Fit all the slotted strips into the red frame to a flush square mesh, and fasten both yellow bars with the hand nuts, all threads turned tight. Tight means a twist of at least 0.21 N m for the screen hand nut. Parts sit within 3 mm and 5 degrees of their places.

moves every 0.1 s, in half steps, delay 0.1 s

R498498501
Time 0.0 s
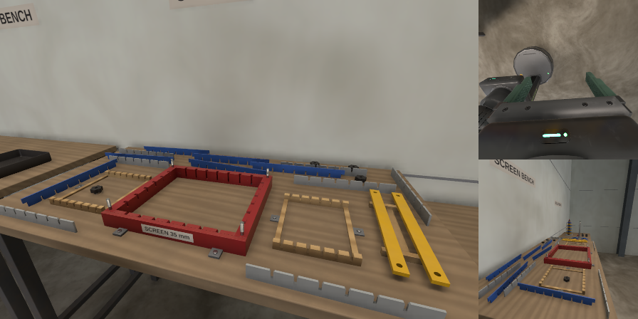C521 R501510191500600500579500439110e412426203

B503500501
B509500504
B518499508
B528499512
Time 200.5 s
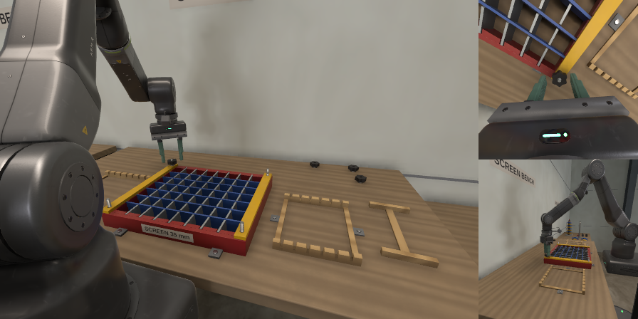C521 R440570432500600500408500461048e432447366

R589472487500440500500
R615484486500422500500
R632494483500412500500
R636496484500406500500
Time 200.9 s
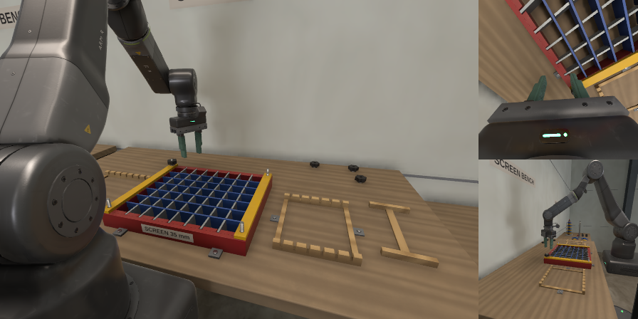C521 R463566430499600500440500420048e443445364

R637498482501404498500
R637500482501404498500
R636500484500406500500
R636498484500406500500
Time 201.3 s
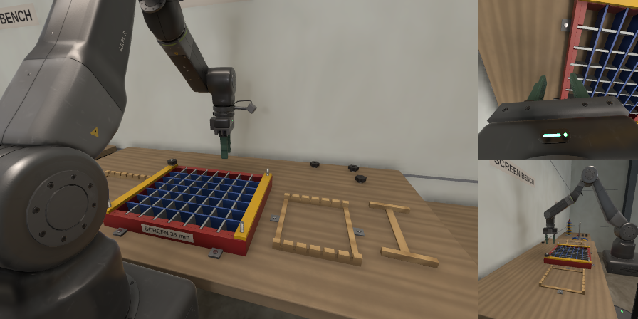C521 R492566426499600500506500400048e458447365

R634498484501404498500
R635498482501404498500
R634498484501404498500
R636500484501406498500
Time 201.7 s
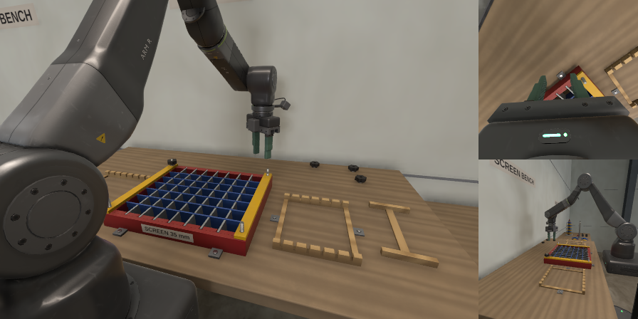C521 R522566423500600500569500428048e474452365

R634500484501406498500
R634500484500404500500
R634498484500404500500
R634498484501406498500
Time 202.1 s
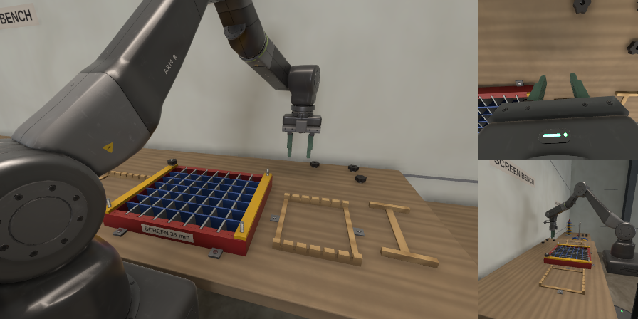C521 R551566419499600500599501490048e491463366

R634498486501406498500
R632500485501406498500
R625506485501410498500
R613512486501420498500
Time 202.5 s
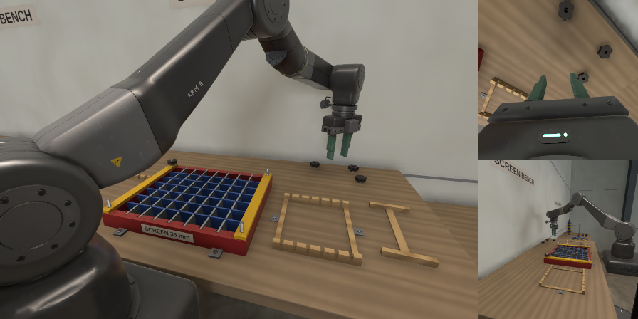C521 R580567416499600500584501555048e507480367

R584526490501438498500
R554538495502460499500
R523536499502480499500
R506528500
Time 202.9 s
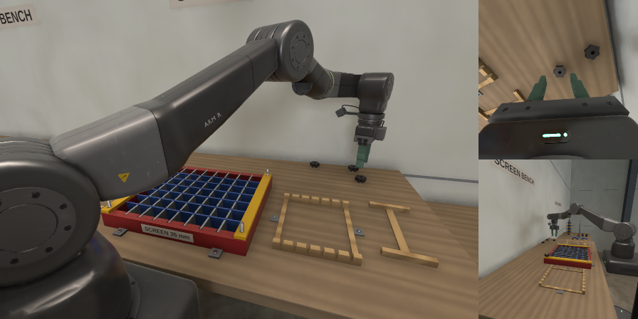C521 R593574415499600500562500579048e516495367

R498514499
hold
hold
hold
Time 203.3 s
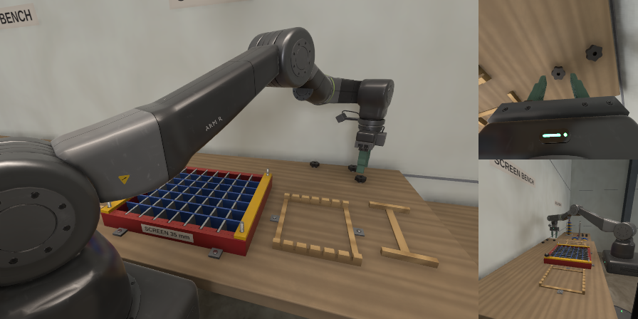C521 R593576415500600500561500579048e516496367

hold
hold
R496496501
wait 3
R499510496
